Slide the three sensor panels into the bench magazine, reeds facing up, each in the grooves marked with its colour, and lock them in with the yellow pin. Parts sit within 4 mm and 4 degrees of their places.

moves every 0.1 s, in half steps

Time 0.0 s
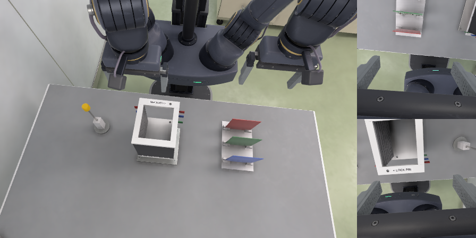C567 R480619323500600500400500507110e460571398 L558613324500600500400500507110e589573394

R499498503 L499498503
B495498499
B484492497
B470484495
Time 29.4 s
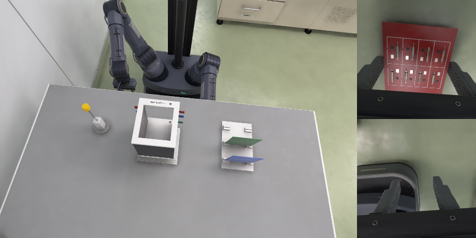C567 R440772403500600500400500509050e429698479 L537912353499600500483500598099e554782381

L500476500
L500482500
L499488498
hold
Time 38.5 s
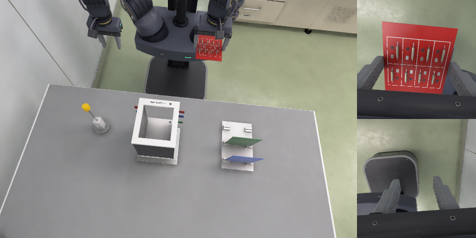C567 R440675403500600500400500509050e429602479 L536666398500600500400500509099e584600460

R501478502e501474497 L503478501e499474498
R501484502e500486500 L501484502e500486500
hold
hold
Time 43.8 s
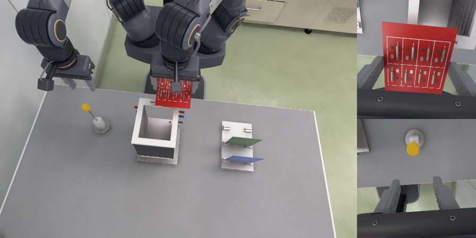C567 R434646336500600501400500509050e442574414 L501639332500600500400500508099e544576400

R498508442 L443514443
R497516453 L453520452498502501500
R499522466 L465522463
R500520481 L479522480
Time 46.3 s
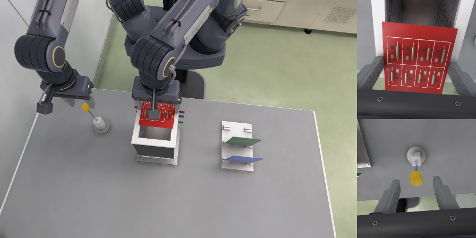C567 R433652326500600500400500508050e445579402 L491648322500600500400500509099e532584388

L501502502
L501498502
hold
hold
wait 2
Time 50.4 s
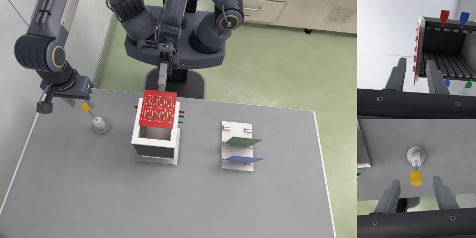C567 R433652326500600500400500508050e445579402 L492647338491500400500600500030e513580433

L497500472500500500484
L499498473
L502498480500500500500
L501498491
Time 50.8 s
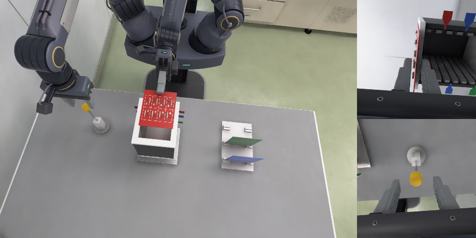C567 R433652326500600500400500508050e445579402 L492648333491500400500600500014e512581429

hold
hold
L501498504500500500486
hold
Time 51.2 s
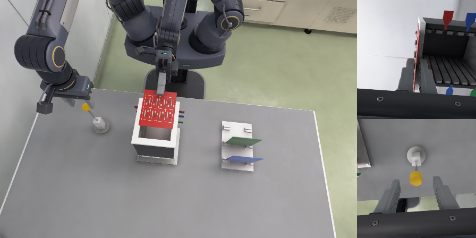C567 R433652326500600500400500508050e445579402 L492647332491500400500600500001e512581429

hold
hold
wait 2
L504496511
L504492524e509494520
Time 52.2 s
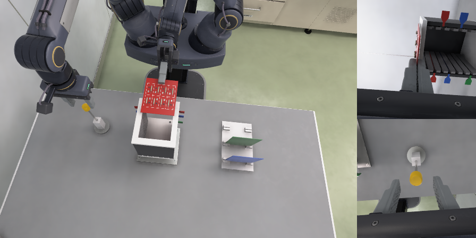C567 R433652326500600500400500508050e445579402 L493646344491500400500600500000e517578437

L509498571e532486521
L508502569e525490517
L507518561e502500499
L506538542e469514489
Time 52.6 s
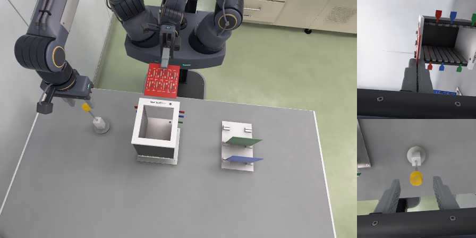C567 R433652326500600500400500508050e445579402 L494647358491500400500600500000e522576440

L503552509
L501554483
L499538473500502500500
L500518475
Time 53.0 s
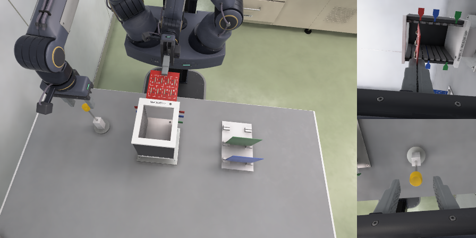C567 R433652325500600500400500508050e445579402 L494657357491500400501600500000e509583436

L502504487
L501500496
hold
hold
L503498501
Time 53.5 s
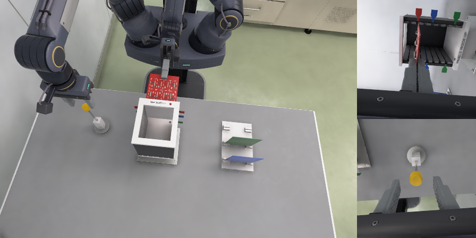C567 R433652326500600500400500508050e445579402 L494658354490500400500600500000e508583434

L501498497
L501498496498498501500
L500498494
L501496491
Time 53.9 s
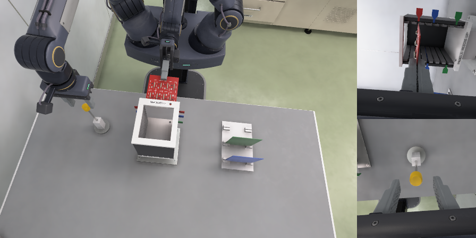C567 R433652326500600500400500508050e445579402 L494658353491500400500600500000e508584433

L501498491
L501498491
L499498492
L499498492
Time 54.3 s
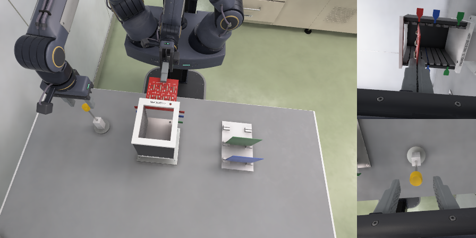C567 R433652326500600500400500508050e445579402 L493658351491500400500600500000e508584432

L502498493
L502498493
L501498491
L499500492
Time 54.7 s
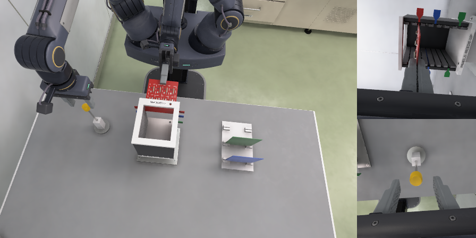C567 R433652326500600500400500508050e445579402 L493658349491500400500600500000e508584430

hold
L503498501
hold
L503498501
L502498499
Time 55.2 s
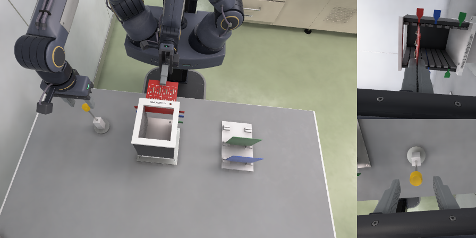C567 R433652326500600500400500508050e445579402 L493658348491500400500600500000e507584430

L501498491
L501500479
L499500460
L496498444e493508466
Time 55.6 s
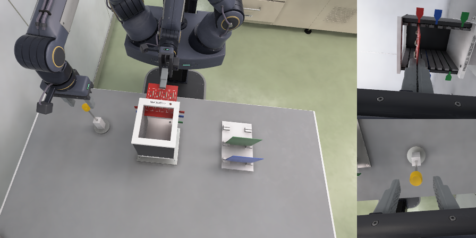C567 R433652326500600500400500508050e445579402 L493658344491500400500600500000e507584426

L496498432e493508460
L496500430501500502500e494510456
L496498432e496510455
L498498435500500500500
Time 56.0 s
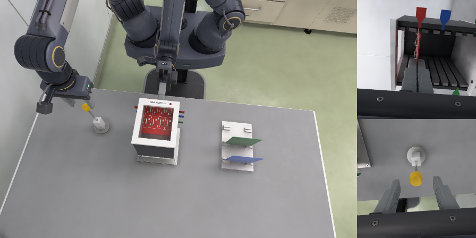C567 R433652326500600500400500508050e445579402 L491658329491500400499600500000e506586418

L499498452
L501498470
L502498487
hold
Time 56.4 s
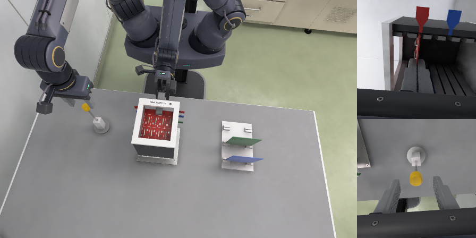C567 R433652326500600500400500509050e445579402 L491658321491500400500600500000e506588413

hold
L503498501500500500515
L503498501500500500508
hold
hold
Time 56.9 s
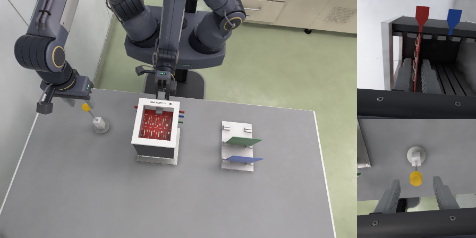C567 R433652326500600500400500508050e445579402 L491658321491500400500600500015e506587413

hold
hold
L502498506
L503498516
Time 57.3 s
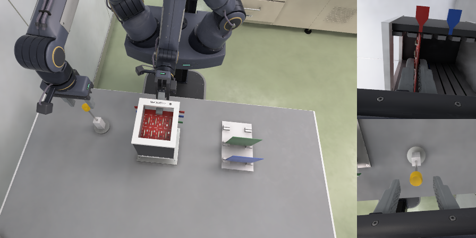C567 R433652326500600500400500508050e445579402 L491658321491500400500600500007e506587413

L504498532
L509498552499496504500
L517498564501490508500e501492540
L535496562503476522500e503490541
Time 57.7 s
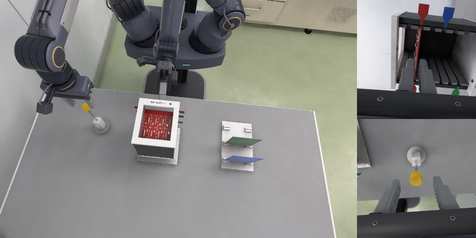C567 R433652326500600500400500508050e445579402 L493658332496500400496600500007e506586418

L555494553504460537500
L568494541502450546500
L576496532503446547504
L581494522504446549500
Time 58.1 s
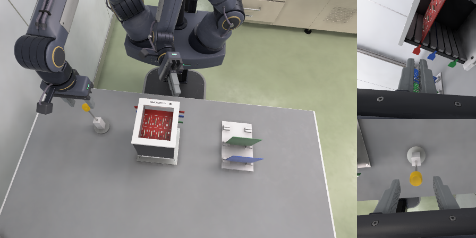C567 R433652326500600500400500508050e445579402 L507657340529507405465594496007e509583423

L585494516506446551508
L589494507506446549500
L591496502504444549505
L589498494504444549500
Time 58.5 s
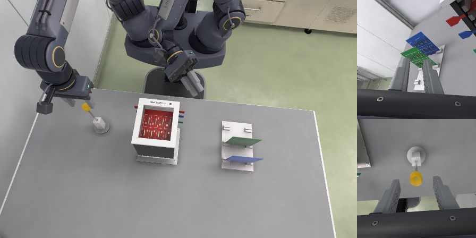C567 R433652326500600500400500508050e445579402 L525656340557525422439577480020e521577419

L585498489506446549504
L585498483506446549500
L583500477503446547505
L577504471503448547500
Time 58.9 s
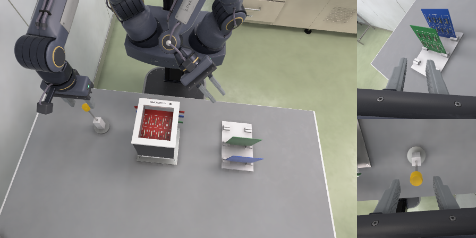C567 R433652326500600500400500508050e445578402 L542656336570550449428554456029e535573412

L572504464504448549500
L565506460505448547500
L561506457505448547500
L552508453503448547500
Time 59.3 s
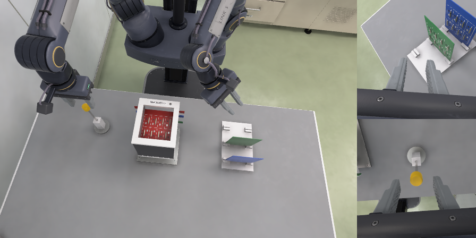C567 R433652325500600500400500508050e445578402 L555658327562575476435532431029e545574404

L548510453503448547504
L541514451504448549500
L532514451503448547500
L527516453503448547500
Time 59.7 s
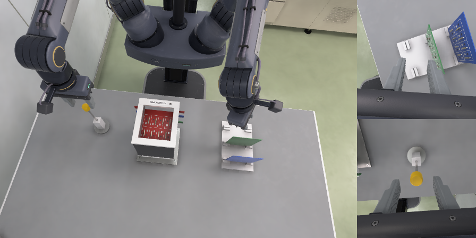C567 R433652326500600500400500508050e445578402 L563661316537593498458515410033e552578392

L520518458503450547497
L513520462502452546500
L508522468503456541500
L505524477504468530500
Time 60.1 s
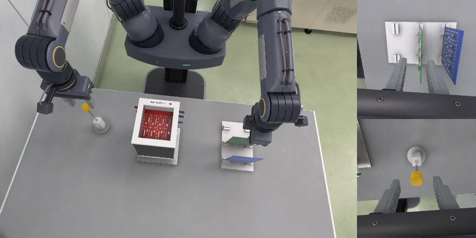C567 R433652326500600500400500508050e445578402 L565665308506599509486509401030e559586381

L503522489502480518500
L499512498
L499504503499498503500
hold
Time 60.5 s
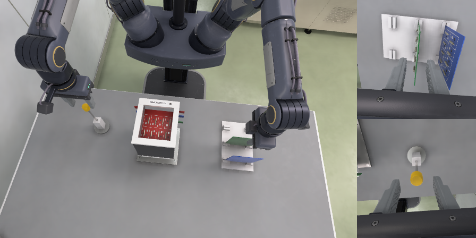C567 R433652326500600500400500508050e445578402 L565668307500600509491509401030e561588378

hold
hold
hold
L499498503
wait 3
L499514503500500500494
L497526503499500498484
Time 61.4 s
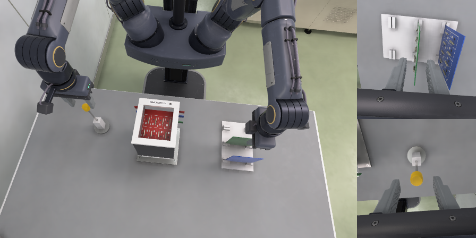C567 R433652326500600500400500508050e445578402 L565669307500600509491509401030e561588378

L497534505
L499530504
L501520504
hold
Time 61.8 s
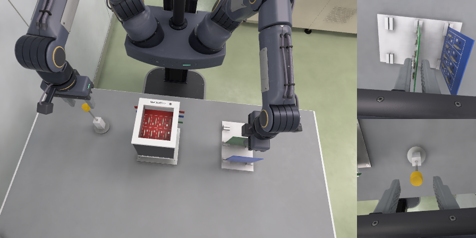C567 R433652326500600500400500508050e445578402 L565675308501600509491509401014e560589376

hold
L499498503500500500486
hold
hold
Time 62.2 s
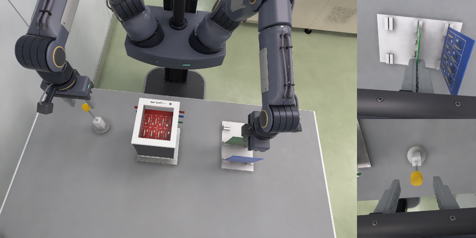C567 R433652326500600500400500508050e445578402 L565675308501600509491509401001e560589376

hold
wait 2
L500484500
L500470500500502500500
L499452503499506496500
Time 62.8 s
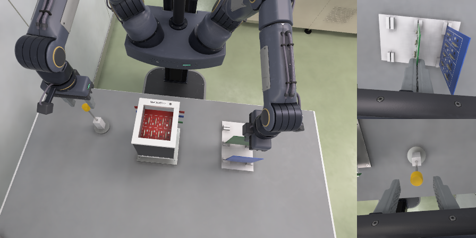C567 R433652326500600500400500508050e445578402 L565671308501600509490509401000e560589377

L496448508499512490500
L490454522498526475500
L488466533496540461500
L481476544496548455500
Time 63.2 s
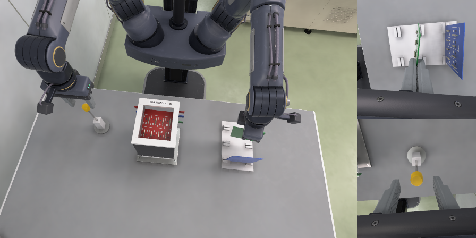C567 R433652326500600500400500508050e445578402 L563663312523597504471511405000e556584383

L478482549495552453500
L474490555497552453500
L468492561497552453500
L461496566495550453500
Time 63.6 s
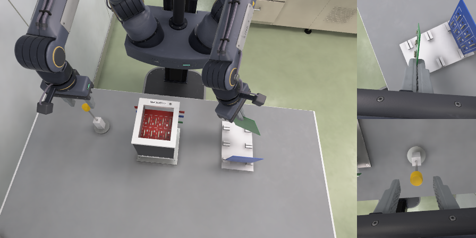C567 R433652326500600500400500508050e445578402 L557661323552584487444523421000e548577396

L457500567495552453500
L453504568495552453500
L449506569497552453500
L445508569497550453500
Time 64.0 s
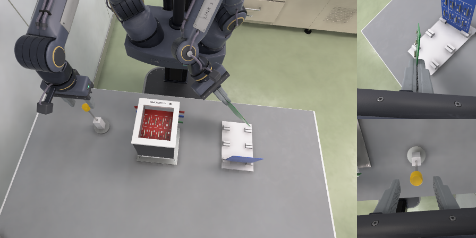C567 R433652326500600500400500508050e445578402 L547662337568563461429543444000e540573408

L442512567497550453500
L441514564495550453500
L438516562495550453500
L435518559495550453500
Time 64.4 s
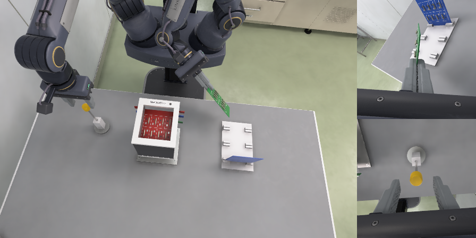C567 R433652326500600500400500508050e445579402 L534665351566537434431566468000e524576418

L433520554495550453500
L435520547496550455500
L434522543498550454500
L433522539497550453500
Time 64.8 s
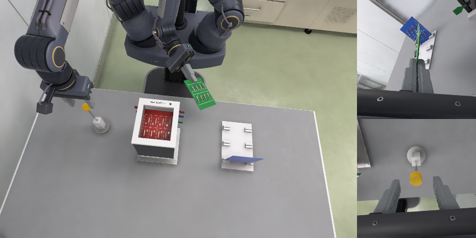C567 R433652326500600500400500508050e445579402 L519670360546516412449586489000e506584429

L433522533495550453500
L436522523496550455500e444554533
L438524516496550455500
L439524507497552453500
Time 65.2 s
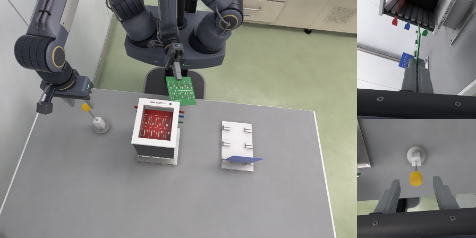C567 R433652326500600500400500508050e445579402 L506675364514502401478598499000e493596438

L442522496496548455500
L446522476498538467500
L453520459498524480500
L469512458499510492500
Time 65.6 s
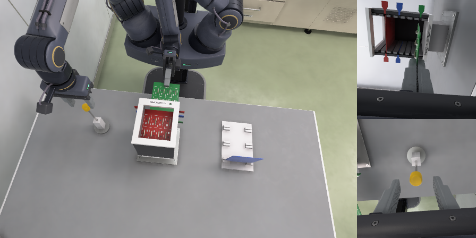C567 R433652325500600500400500508050e445579402 L495679358491500400500600500000e486605439

L486504465
L498498482
L502498493500500500500
hold
hold
